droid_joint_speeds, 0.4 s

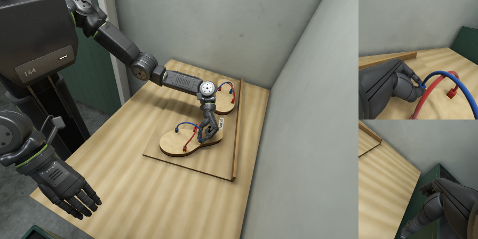R joints 91 62 -94 119 -124 69 -115, 522 -225 192, 0 0 -100, 100 0 0, 81, tips 13 -10 103, 18 89 104, 3 90 105, -11 90 102, -24 88 86. L joints 46 13 -1 44 63 -69 -7, 665 176 59, -15 -76 -63, -99 12 8, 1, tips 12 -29 104, 14 -47 106, 5 -38 53, -9 -36 47, -19 -35 43. Torso joints 724. Base. Camera 774 -258 638, -30 60 -74, 85 52 7

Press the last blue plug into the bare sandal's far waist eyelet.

[0.00, -0.01, 0.00, -0.01, 0.00, 0.00, 0.00, 0.00, 0.000, 0.000, 0.000, 0.000, 0.000, 0.000, 0.000, 0.000, 0.000, 0.000, 0.000, 0.000, 0.000, 0.000, 0.000, 0.12, -0.01, 0.09, -0.39, 0.13, 0.03, -0.27, 1.00, 0.000, 0.000, 0.000, 0.000, 0.000, 0.000, 0.000, 0.000, 0.000, 0.000, 0.000, 0.000, 0.000, 0.000, 0.000, 0.000, 0.000, 0.000, 0.000]
